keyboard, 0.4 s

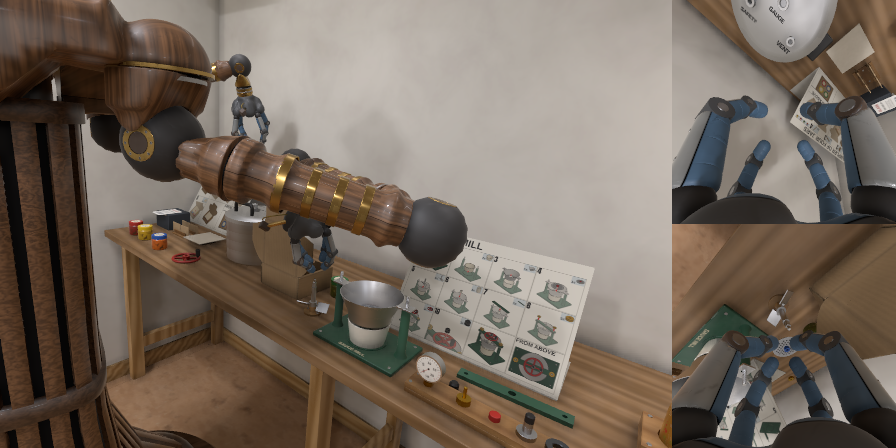R -25 358 971, 23 93 28, 53 -36 77, 29, tips 0 -24 179, 25 0 179, 0 25 179, -25 0 179. L -330 75 1565, 13 94 31, -64 32 -70, 69, tips 0 45 179, 45 0 179, 0 -44 179, -44 0 178. Base. Camera 1304, 2 25 97, 100 -8 0

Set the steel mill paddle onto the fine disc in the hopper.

R> f18 w5 i1 x1 L> x1
